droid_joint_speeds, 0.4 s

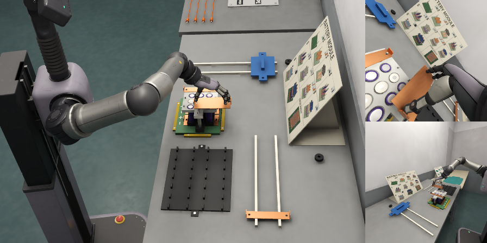R joints 117 19 67 101 -107 -70 92, 525 42 145, 2 0 -100, 99 -10 2, 81, tips 17 -13 102, 17 88 104, 4 102 103, -11 89 102. Torso joints 759. Base. Camera 436 -1301 1263, -1 74 -67, 99 -7 -9

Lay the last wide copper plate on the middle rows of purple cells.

[-0.10, -0.42, 0.10, -0.12, -0.02, -0.13, 0.29, 0.00, 0.000, 0.000, 0.000, 0.000, 0.000, 0.000, 0.000, 0.000, 0.000, 0.000, 0.000, 0.000, 0.000, 0.000, 0.000, 0.000]
